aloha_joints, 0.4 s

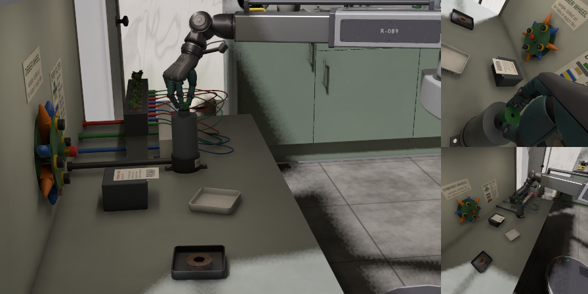R joints 21 90 242 34 -75 -70, 791 -174 1000, 0 0 -100, 72 69 0, 22, tips 15 27 122, 24 64 123, 7 66 122, -8 29 64, -17 31 56. Torso joints 705. Camera 906 1580 1486, -12 -94 -33, -99 13 -2
[0.372, 1.563, 0.242, 0.602, -1.312, -1.214, 0.24, 0.015, 0.027, 0.122, 0.024, 0.064, 0.123, 0.007, 0.066, 0.122, -0.008, 0.029, 0.064, -0.017, 0.031, 0.056, 0.705]

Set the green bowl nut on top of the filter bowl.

[0.372, 1.559, 0.242, 0.604, -1.313, -1.225, 0.08, 0.018, 0.053, 0.112, 0.022, 0.050, 0.119, 0.006, 0.053, 0.117, -0.008, 0.029, 0.062, -0.016, 0.031, 0.057, 0.705]
